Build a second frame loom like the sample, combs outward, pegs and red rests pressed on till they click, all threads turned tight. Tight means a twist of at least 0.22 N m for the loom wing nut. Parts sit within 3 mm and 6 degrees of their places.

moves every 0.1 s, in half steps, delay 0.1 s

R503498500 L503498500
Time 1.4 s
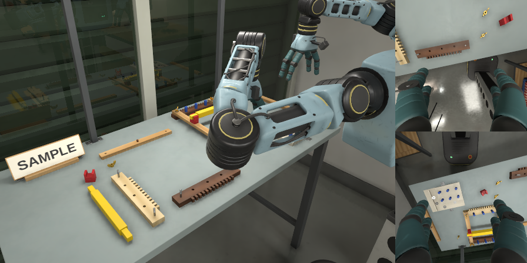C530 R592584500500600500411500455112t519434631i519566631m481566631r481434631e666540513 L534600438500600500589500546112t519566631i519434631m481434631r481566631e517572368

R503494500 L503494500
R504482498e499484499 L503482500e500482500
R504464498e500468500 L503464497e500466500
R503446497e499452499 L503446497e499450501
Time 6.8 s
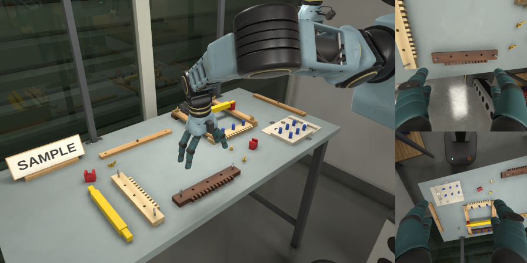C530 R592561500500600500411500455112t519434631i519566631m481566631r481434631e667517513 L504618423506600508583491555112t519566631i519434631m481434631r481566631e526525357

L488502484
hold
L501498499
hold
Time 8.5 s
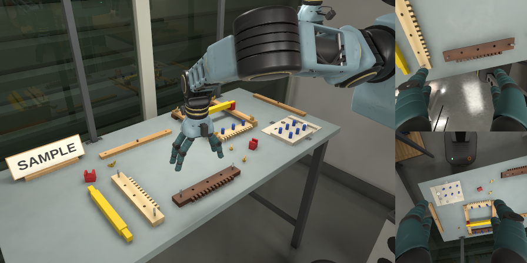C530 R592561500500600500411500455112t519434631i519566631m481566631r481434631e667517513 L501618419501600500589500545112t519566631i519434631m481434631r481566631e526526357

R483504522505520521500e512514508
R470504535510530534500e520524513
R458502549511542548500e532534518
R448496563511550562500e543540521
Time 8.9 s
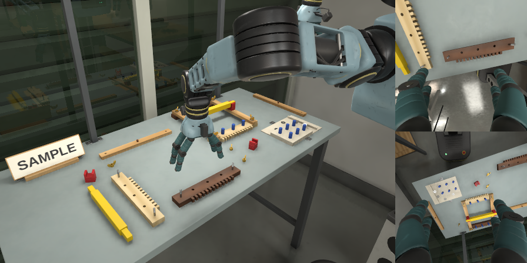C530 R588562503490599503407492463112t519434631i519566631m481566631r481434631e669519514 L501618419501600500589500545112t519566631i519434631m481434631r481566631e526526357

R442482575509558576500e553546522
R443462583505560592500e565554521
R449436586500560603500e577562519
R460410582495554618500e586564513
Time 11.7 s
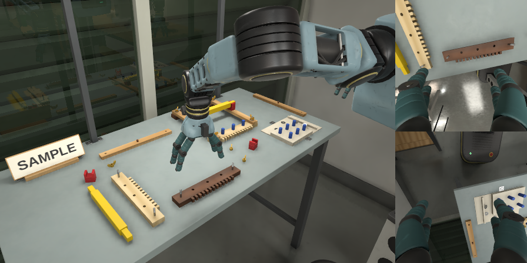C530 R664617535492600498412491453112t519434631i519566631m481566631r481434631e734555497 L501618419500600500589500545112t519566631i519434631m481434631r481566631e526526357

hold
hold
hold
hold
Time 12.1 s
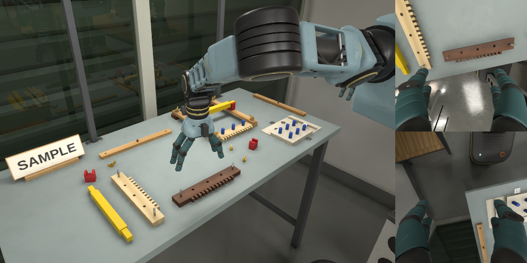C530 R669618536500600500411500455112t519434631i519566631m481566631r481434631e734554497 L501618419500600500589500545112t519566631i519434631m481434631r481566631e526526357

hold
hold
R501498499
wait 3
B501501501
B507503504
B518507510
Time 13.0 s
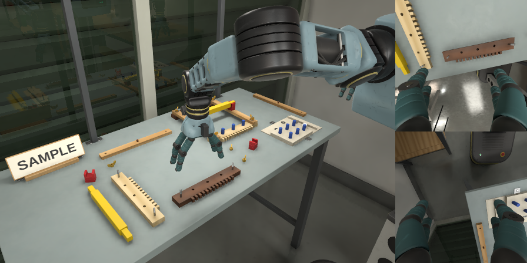C530 R669618536500600500411500455112t519434631i519566631m481566631r481434631e734554497 L501618419500600500589500545112t519566631i519434631m481434631r481566631e526526357

B530512518
B540517524
R492502506 B548521528
B553523531
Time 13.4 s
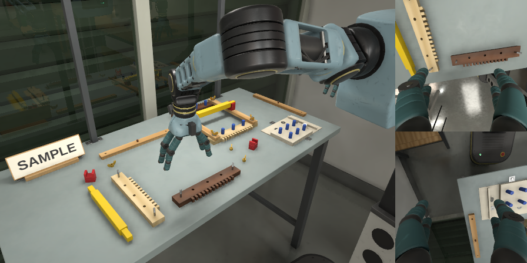C530 R651618547499600500413500450112t519434631i519566631m481566631r481434631e721555509 L490618420500600500587500550112t519566631i519434631m481434631r481566631e519526360

B555524533
B555524534
B554524532
B549521529
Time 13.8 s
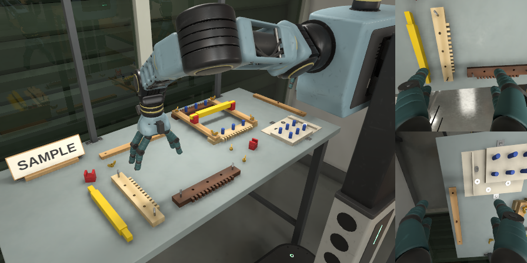C530 R618618563500600500419500442112t519434631i519566631m481566631r481434631e692554531 L469618422501600500582500558112t519566631i519434631m481434631r481566631e505526364

B542518525
B532514520
B522509513
B510504506
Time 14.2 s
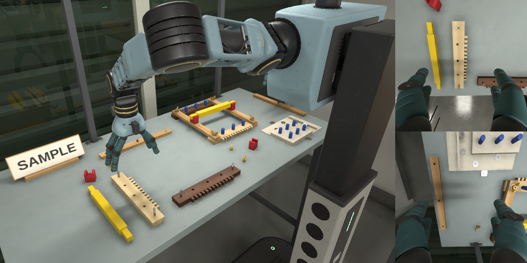C530 R593618572500600500423500437112t519434631i519566631m481566631r481434631e668554547 L454619421501600500578499563112t519566631i519434631m481434631r481566631e494526366

hold
hold
hold
hold
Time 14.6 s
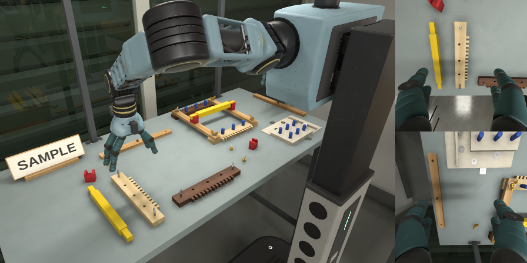C530 R592618572500600500423500436112t519434631i519566631m481566631r481434631e664554549 L455618421500600500577500564112t519566631i519434631m481434631r481566631e492525366

hold
hold
hold
hold
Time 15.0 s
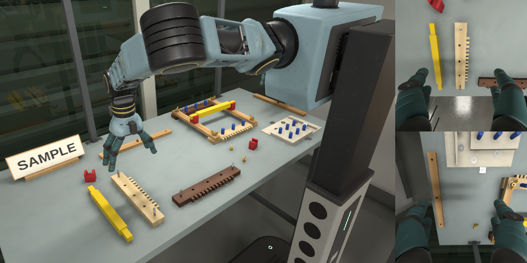C530 R591618573500600500423500436112t519434631i519566631m481566631r481434631e664555549 L454618421501600500577500564112t519566631i519434631m481434631r481566631e492526366

hold
hold
hold
R507506510t500509500i500491500m500491500r500509500 L501514499t500490500i500510500m500510500r500490500
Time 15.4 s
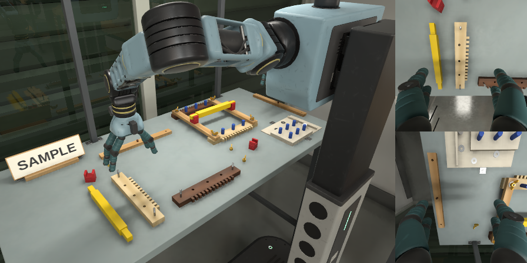C530 R592618573500600500423500436112t519434631i519566631m481566631r481434631e664554549 L454618421500600500577500564112t519566631i519434631m481434631r481566631e492526366

R518516522t500512500i500488500m500488500r500512500 L501530499t500488500i500512500m500512500r500488500
R537534545t500511500i500489500m500489500r500511500 L503564500t500489500i500511500m500511500r500489500
R551548566t500511500i500489500m500489500r500511500 L501592501t500489500i500511500m500511500r500489500
R562558581t500511500i500489500m500489500r500511500 L500614500t500489500i500511500m500511500r500489500
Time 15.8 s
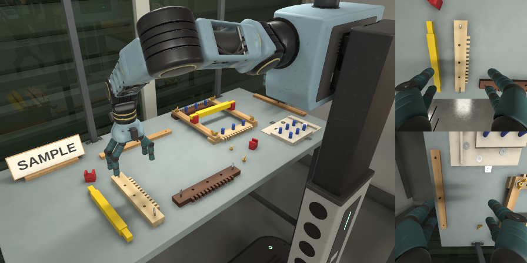C530 R595622578500600500423500436092t519446631i519555631m481555631r481446631e664554549 L454625421501600500577499564092t519554631i519446631m481446631r481554631e490528367

R563560582t500511500i500489500m500489500r500511500 L500616500t500489500i500511500m500511500r500489500
R552548567t500511500i500489500m500489500r500511500 L501596499t500501500i500500499m500500499r500500499
R537534545t500511500i500489500m500489500r500511500 L503566500t500492500i500513500m500513500r500487500
R522518523t500511500i500489500m500489500r500511500 L504534498t500496500i500504500m500504500r500496500
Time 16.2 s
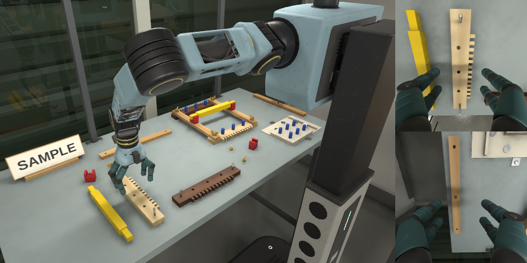C530 R604631591500600499423499436066t519460631i519542632m481542632r481458632e665555548 L454643422501600500577499564075t519545632i519454631m481454631r481546631e484537372

Rt500505500i500489500m500489500r500511500 L501514499t500496500i500505500m500505500r500495500
Rt500505500i500495500m500495500r500505500 Lt500492499i500513499m500513499r500487499
Ri500495499m500495499r500505499 Lt500500499i500500499m500500499r500500499
Rt500507498i500491498m500491498r500509498 Li500498500m500498500r500502500
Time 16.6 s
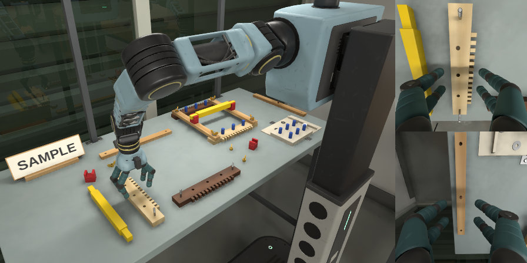C530 R606633593500600500423500436047t519469632i519532632m481532632r481468632e665556548 L454646421501600500577500564056t519537631i519465631m481465631r481535631e482539373

Rt500501499i500498499m500498499r500502499 Lt500504500
hold
Rt500498501i500502501m500502501r500498501
L500498497
hold
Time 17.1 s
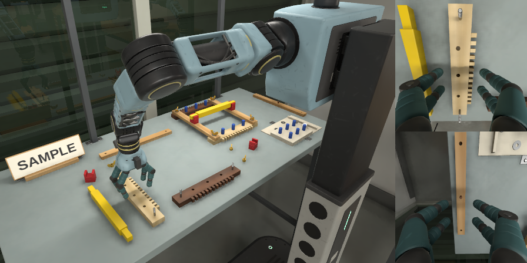C530 R606633593500600500423500436042t519470631i519529631m481529631r481471631e665556548 L454646422500600500577500564063t519540631i519461631m481461631r481539631e482539373

hold
L501500499
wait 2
L503508500
L506516500
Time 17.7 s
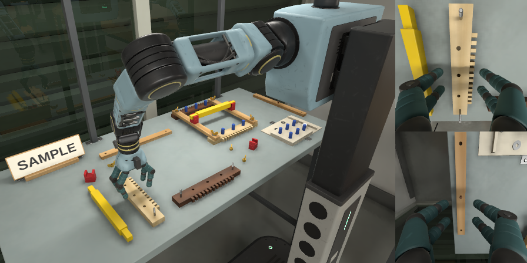C530 R606633593500600500423500436043t519470631i519529631m481529631r481471631e665556548 L454646421500600500577500564063t519540631i519460631m481460631r481539631e482539373

L507532498
L507544498500502503500
L507544498
L506534500
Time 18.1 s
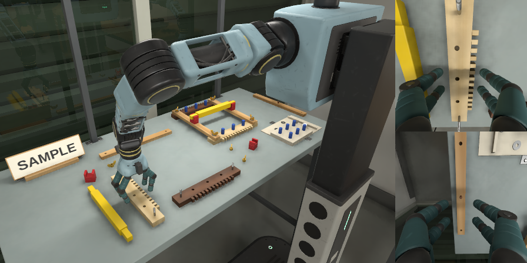C530 R606633593500600500423500436043t519470631i519529631m481529631r481471631e665556548 L454652421500600500577500563064t519540631i519460631m481460631r481539631e481542374

L503518500
hold
hold
Lt500494500i500506500m500506500r500494500
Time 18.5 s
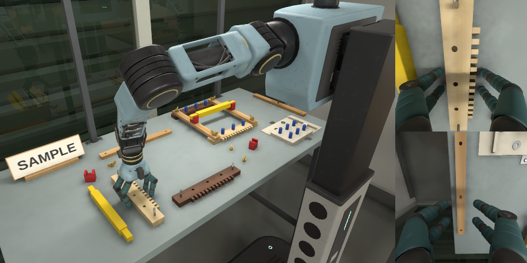C530 R606633593500600500423500436043t519470631i519529631m481529631r481471631e665556548 L455656422499600500578500563064t519540631i519460631m481460631r481539631e480545376

Lt500497500i500504500m500504500r500496500
Lt500486499i500521497m500521497r500479497
Lt500495500i500505500m500505500r500495500
Lt500495500i500501500m500501500r500499500
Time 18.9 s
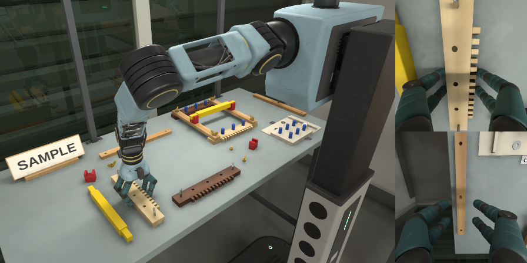C530 R606633593500600500423500436043t519470631i519529631m481529631r481471631e665556548 L455656422499600500578500563047t519533631i519469631m481469631r481530631e480545376

Lt500490498i500514497m500514497r500488497
Lt500479494i500532489m500532489r500470490
Lt500472490i500544480m500543480r500458481
Lt500474492i500540483m500540483r500463484
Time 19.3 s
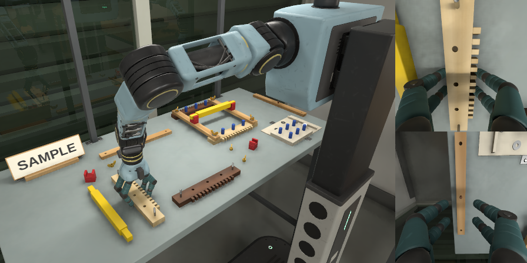C530 R606633593500600500423500436043t519470631i519529631m481529631r481471631e665556548 L455656422499600500578500563044t519531630i519470631m481472631r481525630e480545376

Lt500477493i500536485m500534486r500471488
Lt499479494i500533488m500531488r500475491
Lt499481495i500530489m500528490r500478492
Lt499482496i500528491m500526491r500479493
Lt499483496i500527491m500525492r500480494
Lr500481494
L501490499t499475492i500539483m500536484r500469487
L501474499t500469489i500546477m500543478r500462481
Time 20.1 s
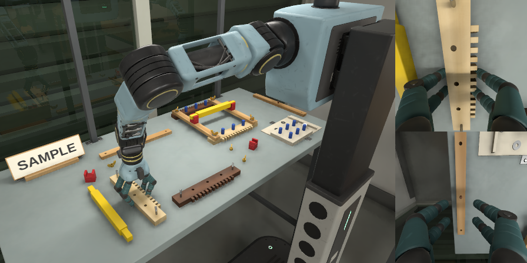C530 R606633593500600500423500436043t519470631i519529631m481529631r481471631e665556548 L455656422500600500578500563045t519531630i519470631m481472631r481525630e480545376

L501450499t500469488i500546476m500543477r500461480
L501422501500498500500m500544477
L503414514500490500500i500546475
L509426535500476500500
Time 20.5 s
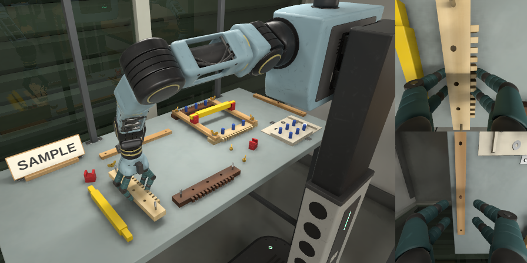C530 R606633593500600500423500436043t519470631i519529631m481529631r481471631e665556548 L455649422499600500578501563044t519530630i519470631m481472631r481524630e482540374

L516450571501452499500
L522474609501428499500
L527490639501408499500
L531496656500398500500
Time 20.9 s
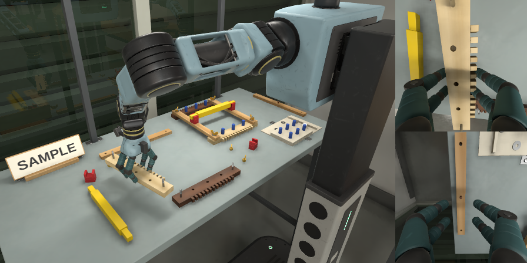C530 R606633593500600500423500436043t519470631i519529631m481529631r481471631e665556548 L457639432500600500561500580044t519530630i519470631m481472631r481524630e482540374

L534498661500392500500
L535498663500390500500e462594609
L535498663500392500500
L534496658501394501500
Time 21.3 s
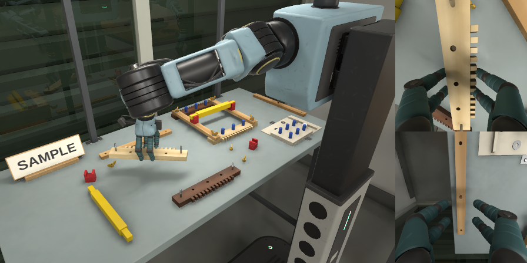C530 R606633593500600500423500436043t519470631i519529631m481529631r481471631e665556548 L461639459500600499503500600044t519530630i519470631m481472631r481524630e474557388

L530504642501406501500
L526518614501422501500
L519540577501446501500
L512562541
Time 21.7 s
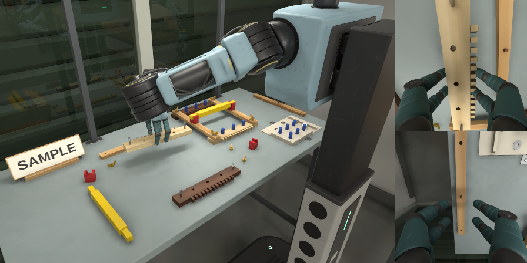C530 R606633593500600500423500436043t519470631i519529631m481529631r481471631e665556548 L466640484500600499449501586044t519530630i519470631m481472631r481524630e472569409

L503570514503488500500
L500562500
L500542494
L500522494
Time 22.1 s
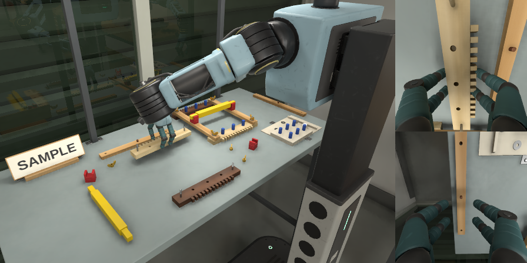C530 R606633593500600500423500436043t519470631i519529631m481529631r481471631e665556548 L467650490501600500438500578044t519530630i519470631m481472631r481524630e474575416

hold
hold
hold
hold
hold
